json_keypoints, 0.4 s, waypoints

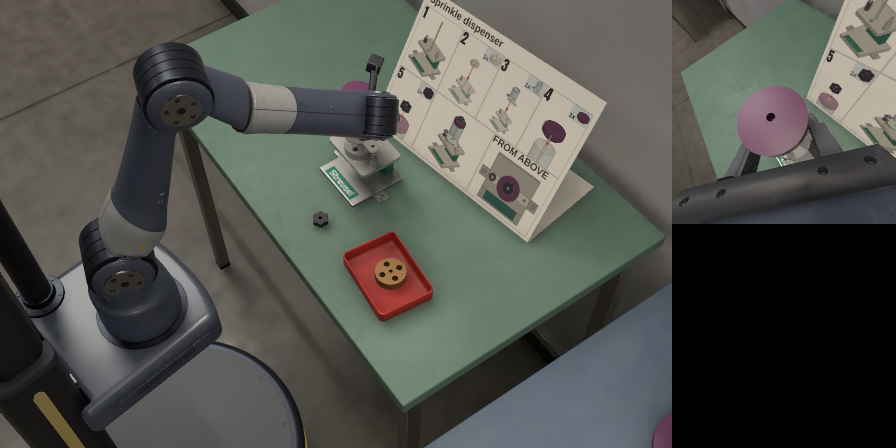R 557 -49 182, 38 61 -70, 85 -53 -1, 56. Camera -182 -878 1361, 37 46 -81, 73 -68 -5
{"arm": {"points": [511.9, -121.7, 266.6, 524.8, -28.6, 182.8, 589.1, -69.2, 182.1]}}

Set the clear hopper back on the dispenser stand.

{"arm": {"points": [511.4, -121.4, 246.6, 528.6, -31.0, 162.7, 584.8, -66.5, 162.2]}}
